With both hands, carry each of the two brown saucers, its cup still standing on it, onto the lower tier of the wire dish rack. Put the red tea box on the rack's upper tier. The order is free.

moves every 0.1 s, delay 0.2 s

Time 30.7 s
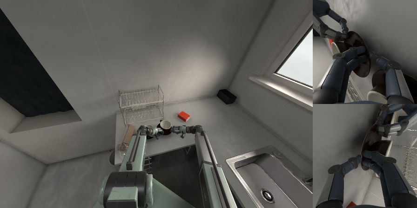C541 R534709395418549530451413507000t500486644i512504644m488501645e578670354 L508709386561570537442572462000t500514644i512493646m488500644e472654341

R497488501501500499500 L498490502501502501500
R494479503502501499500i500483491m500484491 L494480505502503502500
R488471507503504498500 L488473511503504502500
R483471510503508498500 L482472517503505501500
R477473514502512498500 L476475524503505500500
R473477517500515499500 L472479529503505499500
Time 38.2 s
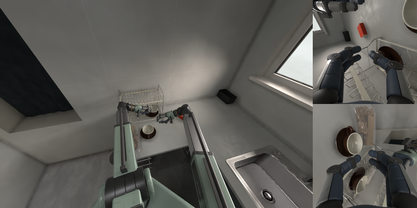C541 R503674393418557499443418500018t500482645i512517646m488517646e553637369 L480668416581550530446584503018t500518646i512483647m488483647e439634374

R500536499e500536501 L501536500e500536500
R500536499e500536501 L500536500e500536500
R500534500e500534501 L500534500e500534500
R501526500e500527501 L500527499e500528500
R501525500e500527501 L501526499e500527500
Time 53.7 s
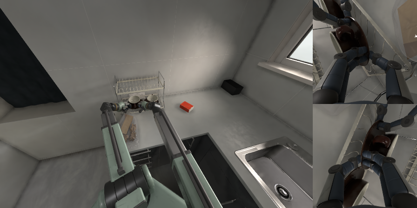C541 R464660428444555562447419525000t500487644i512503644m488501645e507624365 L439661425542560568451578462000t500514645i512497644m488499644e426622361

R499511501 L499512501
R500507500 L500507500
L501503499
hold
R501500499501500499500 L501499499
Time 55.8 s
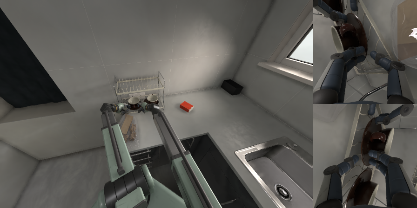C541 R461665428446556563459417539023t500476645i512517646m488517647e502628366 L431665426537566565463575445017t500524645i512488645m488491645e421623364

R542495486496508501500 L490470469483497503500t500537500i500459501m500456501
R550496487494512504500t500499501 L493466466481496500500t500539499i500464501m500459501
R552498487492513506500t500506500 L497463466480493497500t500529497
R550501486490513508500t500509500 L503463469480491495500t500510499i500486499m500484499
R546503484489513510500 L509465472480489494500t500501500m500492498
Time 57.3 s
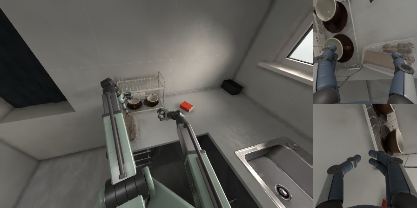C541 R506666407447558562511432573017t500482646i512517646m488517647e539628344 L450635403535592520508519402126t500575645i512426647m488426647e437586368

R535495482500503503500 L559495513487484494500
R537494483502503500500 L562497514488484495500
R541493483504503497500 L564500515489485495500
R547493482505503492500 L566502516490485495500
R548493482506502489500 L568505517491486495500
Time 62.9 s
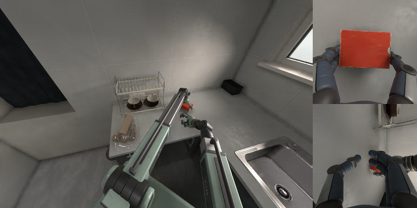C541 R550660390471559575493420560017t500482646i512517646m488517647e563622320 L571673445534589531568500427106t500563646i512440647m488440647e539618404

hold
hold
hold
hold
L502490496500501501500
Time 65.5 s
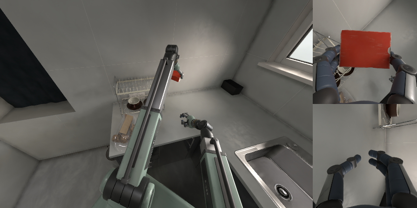C541 R550660390471559575493420560017t500482646i512517646m488517647e563622320 L528589447521582553586510450106t500563646i512440647m488440647e507550394

L435487515501483496500
L434492514500482496500
L434498512498482496500
L434503510497481496500
L435510508495481497500
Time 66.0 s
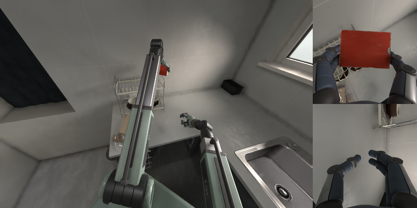C541 R550660390471559575493420560017t500482646i512517646m488517647e563622320 L501583454513581558596505472106t500563646i512440647m488440647e489546397

L437517506493481498500
L442524504491481499500
L448529502490482499500
L460535500491486499500
L472540499494491500500
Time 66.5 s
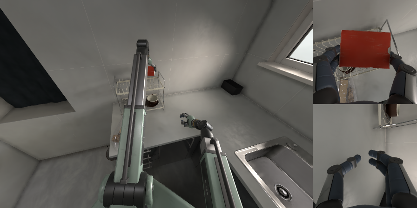C541 R550660390471559575493420560017t500482646i512517646m488517647e563622320 L475590457501585552600500498106t500563646i512440647m488440647e473549403

L484544498
L493546498
L498545499500499500500
L500542499
L501536500
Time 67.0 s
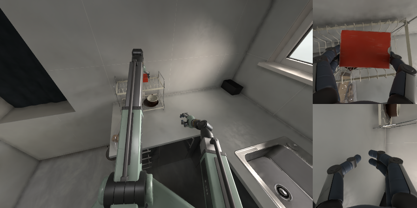C541 R550660390471559575493420560017t500482646i512517646m488517647e563622320 L465607456496589546600500509106t500563646i512440647m488440647e468564405

L501530499
L501523499
L501517499
L501510500
hold
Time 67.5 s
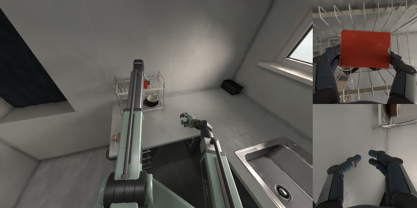C541 R550660390471559575493420560017t500482646i512517646m488517647e563622320 L465621456496589546600499509106t500563646i512440647m488440647e468575404

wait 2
L500500499
Lt500495501i500506501m500506501
Lt500498500i500502500m500502500
L500500500t500501500i500499500m500499500
Lt500503500i500496500m500496500
Lt500505500i500495500m500495500
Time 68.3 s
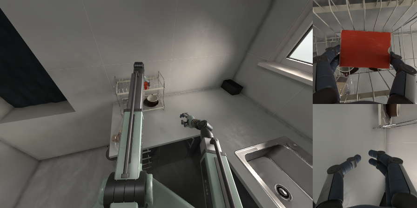C541 R550660390471559575493420560017t500482646i512517646m488517647e563622320 L465623456496589546600499509108t500564646i512439647m488439647e468576404

Lt500508500i500491500m500492500
Lt500505500m500493500
hold
hold
hold
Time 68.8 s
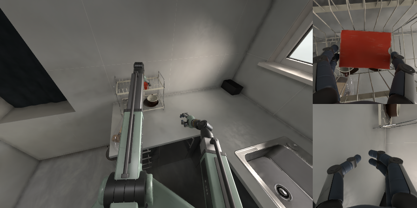C541 R550660390471559575493420560017t500482646i512517646m488517647e563622320 L465624456496589546600499509126t500572646i512429647m488429647e468576404

L501497499
L501488499
L501477499
L500464500
L500456499
L500452494
L501454486
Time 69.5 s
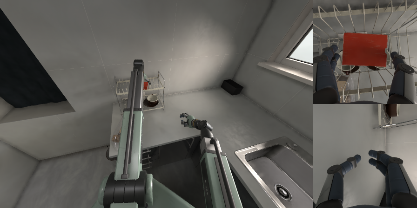C541 R550660390471559575493420560017t500482646i512517646m488517647e563622320 L465616456496589546600499509126t500572646i512429647m488429647e468568404

L502460475
L502466465
L502472457
L502476453
L502480455
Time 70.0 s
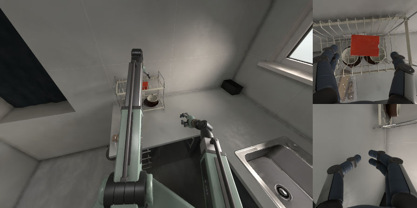C541 R550660390471559575493420560017t500482646i512517646m488517647e563622320 L466599448496588546600499509126t500572646i512429647m488429647e469555395

L502483460
L502487468
L502489476
L501493485
L501496492
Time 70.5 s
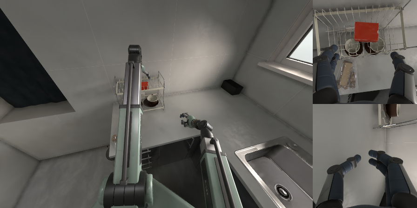C541 R550660390471559575493420560017t500482646i512517646m488517647e563622320 L466592432496588547600499509126t500572646i512429647m488429647e469551381

hold
hold
hold
hold
hold
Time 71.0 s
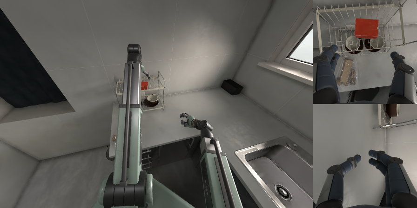C541 R550660390471559575493420560017t500482646i512517646m488517647e563622320 L466591429496589546600499509126t500572646i512429647m488429647e469550379

hold
hold
hold
hold
hold
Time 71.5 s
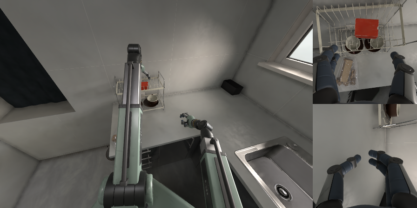C541 R550660390471559575493420560017t500482646i512517646m488517647e563622320 L466591429496589546600499509126t500572646i512429647m488429647e469550379

done
